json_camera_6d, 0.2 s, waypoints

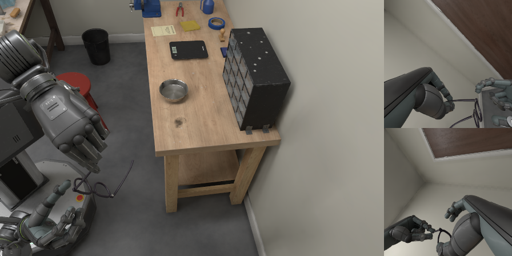R -264 155 628, 63 -76 -17, 50 56 -66, 62, tips 18 15 148, 28 94 149, 8 95 149, -12 48 78, -25 47 71. L -202 74 593, 31 68 67, -61 -40 69, 0, tips 18 -45 148, 19 -64 150, 8 -53 79, -12 -49 71, -26 -48 64. Camera 1094, 6 -62 -78
{"right": {"position": [-0.264, 0.155, 0.628], "rotation": [-0.591, -0.331, -0.736, 0.502, 0.563, -0.656], "gripper": 0.062, "thumb": [0.018, 0.015, 0.148], "index": [0.028, 0.094, 0.149], "middle": [0.008, 0.095, 0.149], "ring": [-0.012, 0.048, 0.078], "little": [-0.025, 0.047, 0.071]}, "left": {"position": [-0.202, 0.074, 0.593], "rotation": [-0.730, 0.621, -0.286, -0.608, -0.398, 0.687], "gripper": 0.000, "thumb": [0.018, -0.045, 0.148], "index": [0.019, -0.064, 0.150], "middle": [0.008, -0.053, 0.079], "ring": [-0.012, -0.049, 0.071], "little": [-0.026, -0.048, 0.064]}}

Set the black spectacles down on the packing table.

{"right": {"position": [-0.280, 0.174, 0.631], "rotation": [-0.591, -0.331, -0.736, 0.503, 0.562, -0.657], "gripper": 0.061, "thumb": [0.018, 0.017, 0.148], "index": [0.028, 0.095, 0.149], "middle": [0.008, 0.095, 0.149], "ring": [-0.012, 0.048, 0.078], "little": [-0.025, 0.047, 0.071]}, "left": {"position": [-0.156, 0.057, 0.619], "rotation": [-0.648, 0.691, -0.320, -0.697, -0.369, 0.614], "gripper": 0.000, "thumb": [0.018, -0.049, 0.146], "index": [0.020, -0.058, 0.148], "middle": [0.008, -0.052, 0.079], "ring": [-0.012, -0.049, 0.071], "little": [-0.025, -0.048, 0.064]}}
